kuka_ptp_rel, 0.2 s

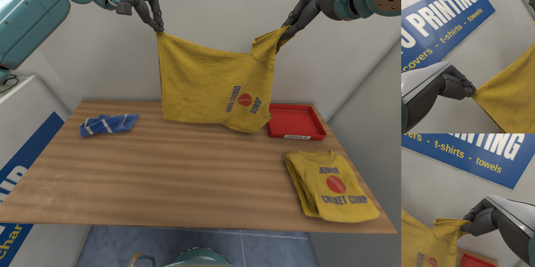R joints 103 55 -75 105 59 -61 71, 609 -220 426, 38 36 -85, 92 -18 34, 0, tips 14 39 125, 22 49 125, 4 46 125. L joints 93 34 -62 83 64 -55 20, 669 121 421, 39 -22 -89, -78 43 -45, 0, tips 14 -47 123, 22 -48 125, 4 -46 124. Torso joints 329. Base. Head 0 50. Camera 138 0 580, 64 0 -77, 0 -100 0

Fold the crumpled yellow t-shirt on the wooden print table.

R: PTP_REL {A1 -0.92, A2 1.33, A3 -0.33, A4 3.22, A5 -0.08, A6 -0.85, A7 1.67}
L: PTP_REL {A1 -1.44, A2 2.19, A3 -0.19, A4 4.06, A5 -0.60, A6 -0.86, A7 1.96}
